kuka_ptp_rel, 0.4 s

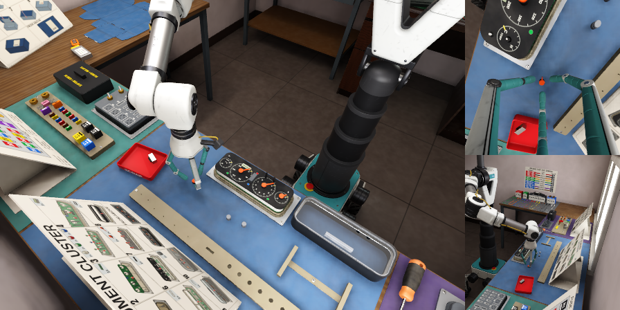R joints 79 52 -103 81 -94 67 -150, 544 -295 25, 0 0 -100, 100 1 0, 36, tips 0 -24 199, 21 12 199, -21 12 199. Torso joints 396. Base. Camera 811 62 684, -49 -38 -79, -62 78 0

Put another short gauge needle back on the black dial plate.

PTP_REL {A1 0.10, A2 -0.53, A3 -1.40, A4 -0.90, A5 0.65, A6 -1.25, A7 3.14}
GRIP(29.6)
SET_thumb({thumb_x 0.0, thumb_y 3.7, thumb_z 0.2})
SET_index({index_x -4.2, index_y -2.6, index_z 0.1})
SET_middle({middle_x 3.1, middle_y -2.0, middle_z 0.0})
